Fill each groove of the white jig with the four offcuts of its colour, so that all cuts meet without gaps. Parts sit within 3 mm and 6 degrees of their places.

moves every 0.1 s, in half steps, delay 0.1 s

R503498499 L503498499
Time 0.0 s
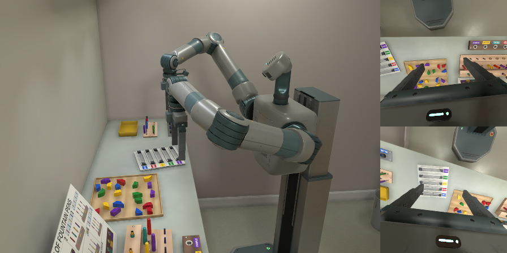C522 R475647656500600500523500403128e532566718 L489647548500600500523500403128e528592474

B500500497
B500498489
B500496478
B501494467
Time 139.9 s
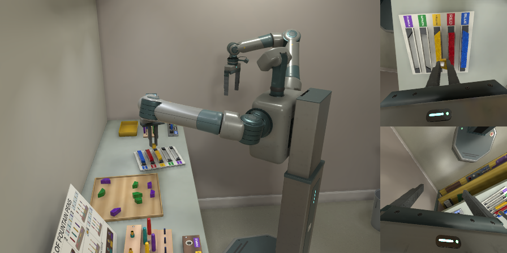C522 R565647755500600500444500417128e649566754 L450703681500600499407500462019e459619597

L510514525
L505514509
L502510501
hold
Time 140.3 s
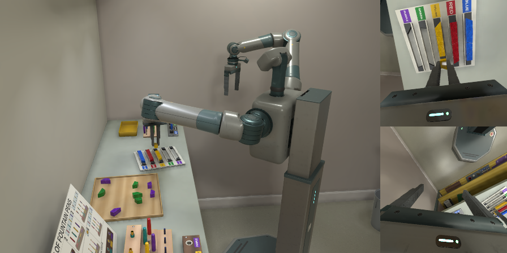C522 R565647754500600500444500417128e649566754 L451706686500600499405500470019e460621603

hold
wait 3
L500498496
L499498493
hold
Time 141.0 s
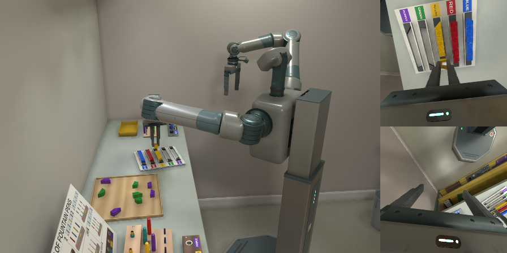C522 R565647754500600500444500417128e649566754 L451706686500600500405500470019e460622603

hold
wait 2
L501506498
L503514499
L504518497
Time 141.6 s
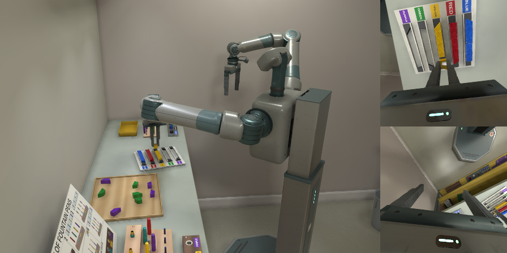C522 R565647754500600500444500417128e649566754 L451706686500600500405500470019e460622603

L504518495e501506507
L504514493
L504512493
L501514494
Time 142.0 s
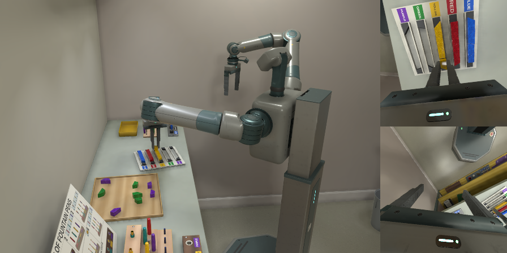C522 R565647754500600500444500417128e649566754 L451709686500600499405500470019e460623603

L502518496
L501518498
L501516498
L499510497
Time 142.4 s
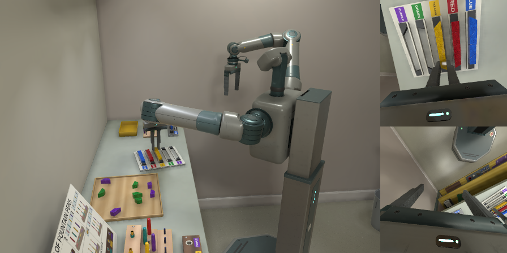C522 R565647754500600500444500417128e649566754 L452712685500600500405500470019e460624603

L499504497
hold
hold
L499500497500500500517
hold
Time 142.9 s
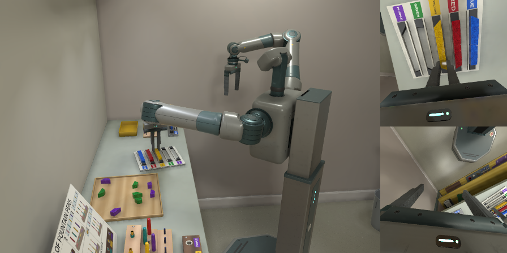C522 R565647754500600500444500417128e649566754 L452714685500600500405500470019e460625603

hold
hold
L501486498
L501468498
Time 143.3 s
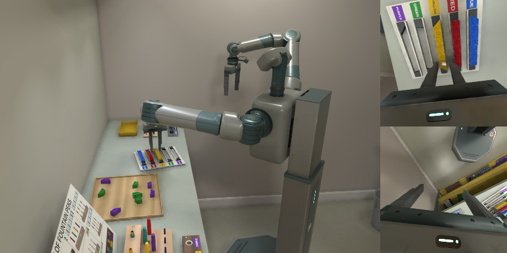C522 R565647754500600500444500417128e649566754 L451714685500600499405500470036e460625603

L500456491502494501500
L497456479502484501500
L495466460500468500500
L491474442500450500500
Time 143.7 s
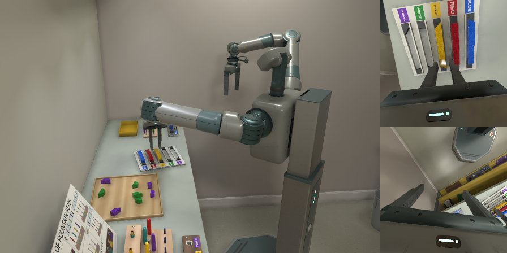C522 R565647755500600500444500417128e649566754 L451708684500600500406500467036e460622601

L488480425500436500500
L485484412500426500500e490480421
L483488407501422498500e491480418
L484490405501418498500
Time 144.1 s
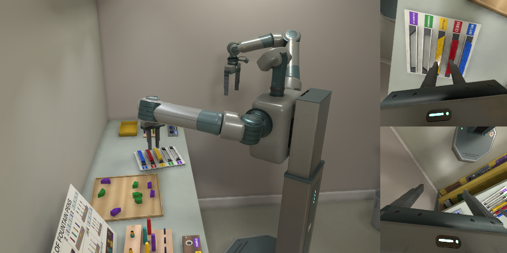C522 R565647754500600500444500417128e649566754 L450705675499600500418499442036e458619590

L485492404500418500500
L484492405498418499500
L484494405498418499500
L484496405501418498500
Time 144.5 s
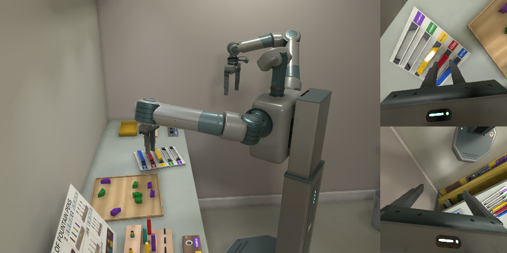C522 R565647754500600500444500417128e649566754 L447704660499600500454500411036e457616575

L484496405500418500500e507494417
L485496404500418500500e510494420
L484496405498418499500e513496419
L484496405500416500500e515498420
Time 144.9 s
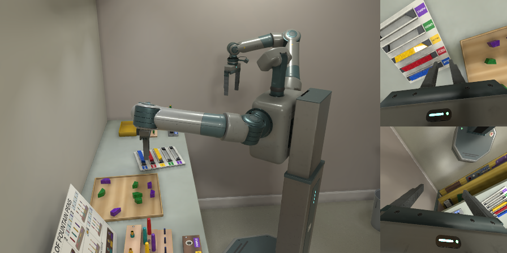C522 R565647754500600500444500417128e649566754 L444703644500600500500500400036e458615560

L484498405500416500500
L484496405500418500500
L486498406500418500500
L486498406500418500500
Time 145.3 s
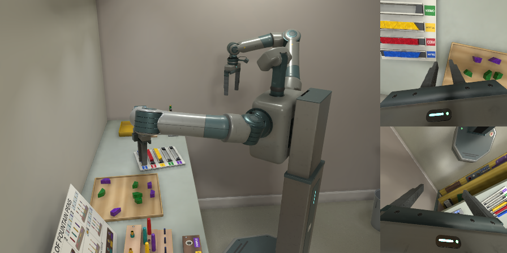C522 R565647754500600500444500417128e649566754 L441703626500600500553500415036e461615546

L486500406498418499500e526506428
L484502405498418499500
L485504412500422500500
L487506422500432500500
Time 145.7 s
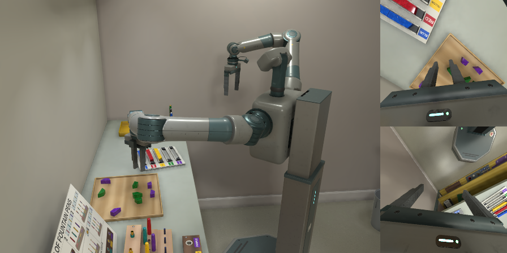C522 R565647754500600500444500417128e649566754 L438703610500600500586500449036e466616532

L491510437500446500500
L494516457500462500500
L497518474500476500500
L500518487
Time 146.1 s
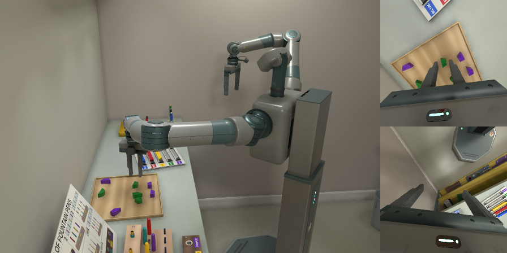C522 R565647754500600500444500417128e649566754 L436705599500600500598500482036e470619523

L501514494
hold
hold
hold
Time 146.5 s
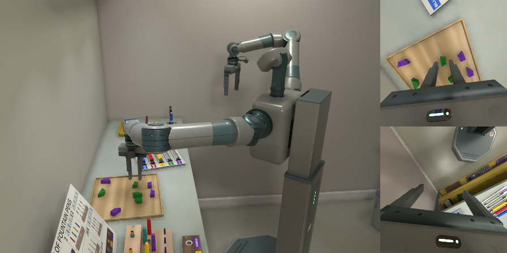C522 R565647754500600500444500417128e649566754 L435708597500600500599500487036e471620522

L502498501
hold
hold
hold
L504498502
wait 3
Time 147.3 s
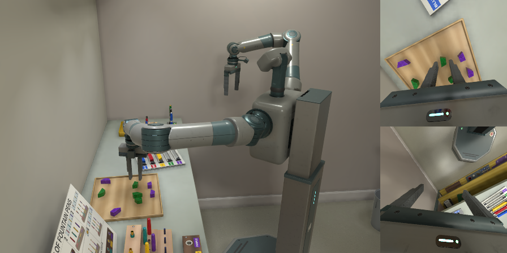C522 R565647754500600500444500417128e649566754 L436708597500600500599500487036e470620522

L502512501
L500526500
L501538498e492508512
L501536498e493508510
L501528498e494506508
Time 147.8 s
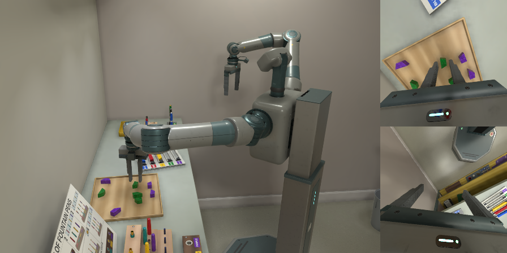C522 R565647754500600500444500417128e649566754 L435712598500600500599500487036e470622523

Le496500507
hold
L503500499
hold
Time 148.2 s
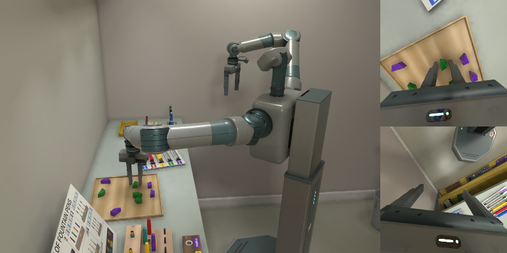C522 R565647754500600500444500417128e649566754 L435715597500600500599500487036e469622524

L503498499500500500464
hold
hold
hold
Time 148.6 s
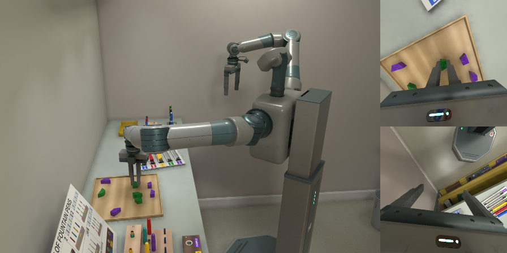C522 R565647754500600500444500417128e649566754 L435715597500600500599500487019e469622524

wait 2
L502488501
L502476501
L502458501
L504450502500502500500
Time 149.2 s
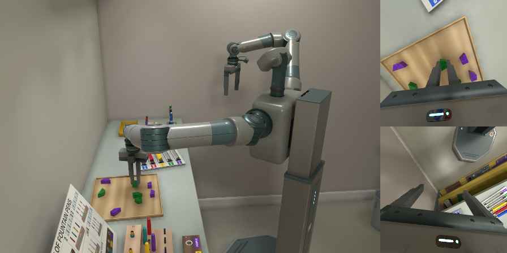C522 R565647754500600500444500417128e649566754 L435714598500600500599500487019e469621523

L507454508500512500500
L513464520500524500500
L520476537498542499500
L529482550498556499500
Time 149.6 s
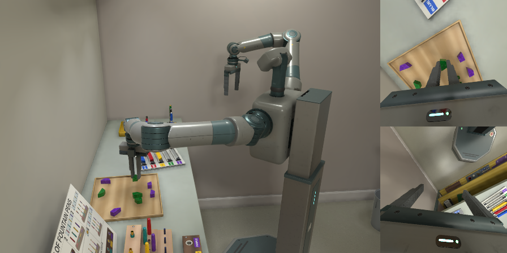C522 R565647754500600500444500417128e649566754 L436706599500600500598500479019e470619523

L534486561500568500500
L537488570500576500500e477482556
L539490570500580500500
L538492572500582500500
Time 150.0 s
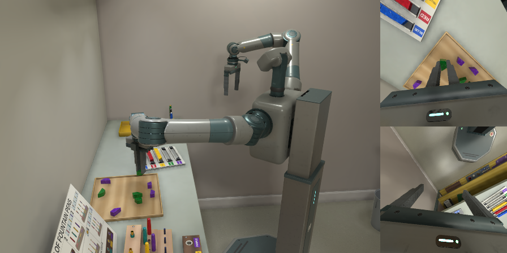C522 R565647754500600500444500417128e649566754 L442704610500600500582500442019e467617530

L539494570502582501500
L538494572503582499500
L539494570503582499500e481490566
L539496570500582500500
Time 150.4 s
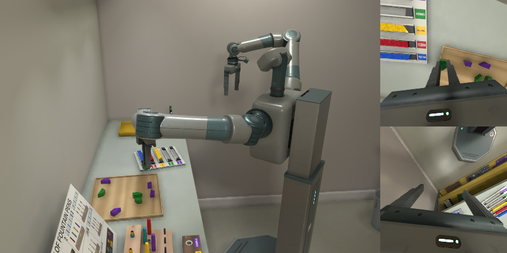C522 R565647754500600500444500417128e649566754 L448703622500600500545500411019e463615540

L539494570500582500500
L540494573500582500500
L538494572500582500500
L538496572502582501500e488494574
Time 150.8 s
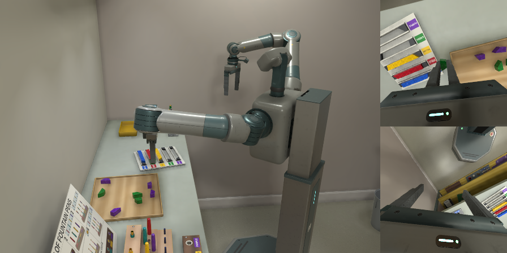C522 R565647754500600500444500417128e649566754 L454703634500600500499500400019e460614551

L539496570502582501500
L539496570502582501500
L539496570500582500500
L539498570500582500500
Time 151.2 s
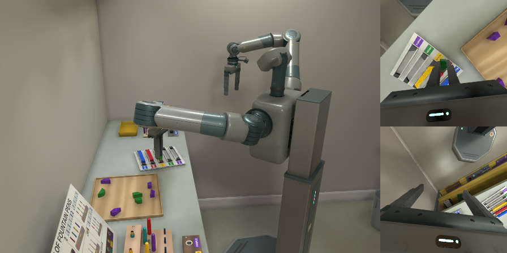C522 R565647754500600500444500417128e649566754 L460702647500600500452500412019e458613563

L539500570500582500500e497502579
L537500570500582500500
L534500563500574500500
L530504553500562500500
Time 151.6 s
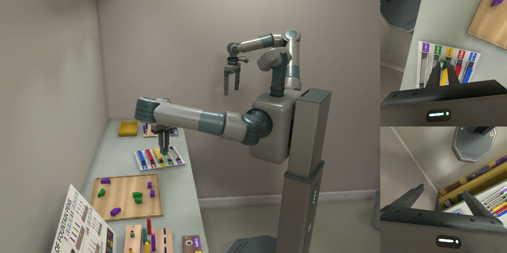C522 R565647754500600500444500417128e649566754 L466703659500600500417500444019e458613576

L522508537503546499500
L514512525503532499500
L507512512
L505514504
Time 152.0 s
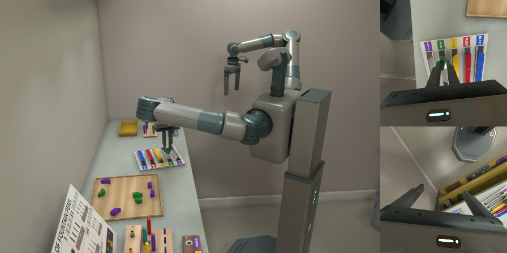C522 R565647754500600500444500417128e649566754 L470704666500600500405500468019e458615583

hold
L501506498
hold
hold
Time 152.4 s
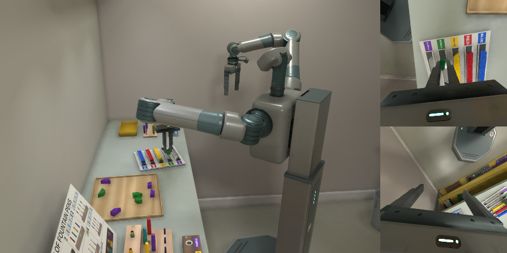C522 R565647754500600500444500417128e649566754 L470706666500600500405500470019e458616584

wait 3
L500498496
hold
L500498496
hold
hold
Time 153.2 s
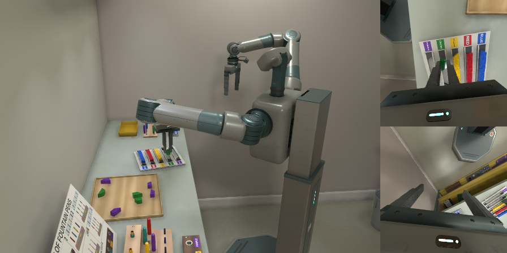C522 R565647754500600500444500417128e649566754 L470706666500600500405500470019e458616584

L502506496
L504514497
L504524495
L504528497
L502528496e499514511
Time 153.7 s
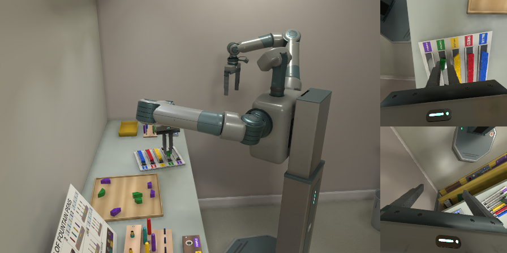C522 R565647754500600500444500417128e649566754 L470709665500600500405500470019e457618584

L502524496
L502518496
L503512495
L501506494499502502500
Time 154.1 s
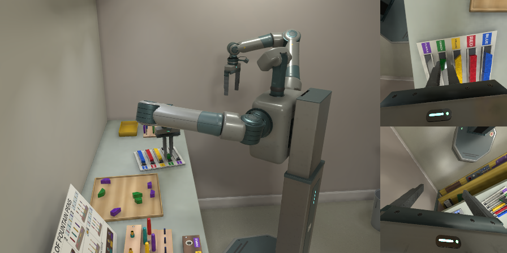C522 R565647754500600500444500417128e649566754 L471713665500600500405500470019e457619585

L501502494
hold
hold
L500500496500500500516
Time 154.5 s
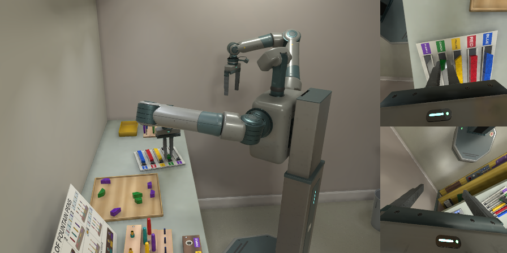C522 R565647755500600500444500417128e649566754 L471714665500600500405500470019e457620585

hold
hold
hold
L501486498
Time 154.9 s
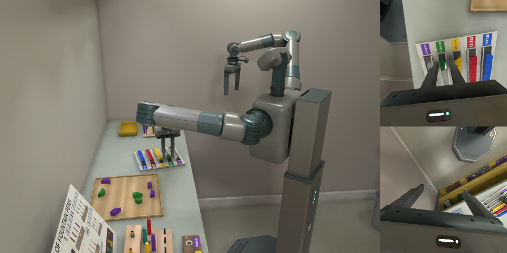C522 R565647754500600500444500417128e649566754 L470714665500600500405500470035e457620585

L501468498
L499456488500496500500
L496456471500488500500
L489464446500476500500
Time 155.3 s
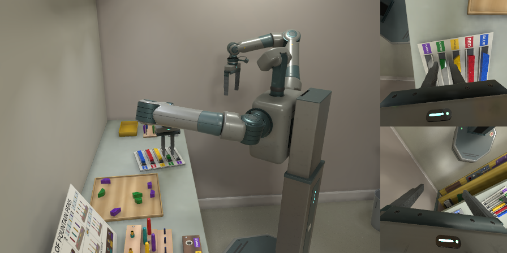C522 R565647754500600500444500417128e649566754 L470709664500600500405500469035e457618584

L479472421500466500500e501482425
L475478396500456500500
L471484381500450500500
L471488372500446500500
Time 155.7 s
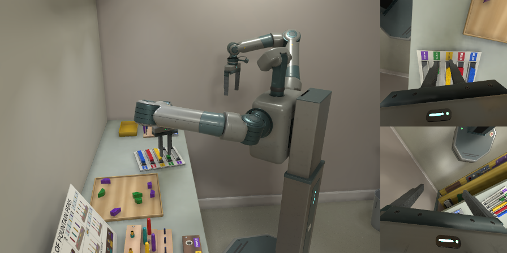C522 R565647754500600500444500417128e649566754 L467705651499600500413500451035e457615572

L470492371498444499500e518504373
L468494371498442499500e525506372
L468496371498442499500e531512373
L469496369500444500500e539516374
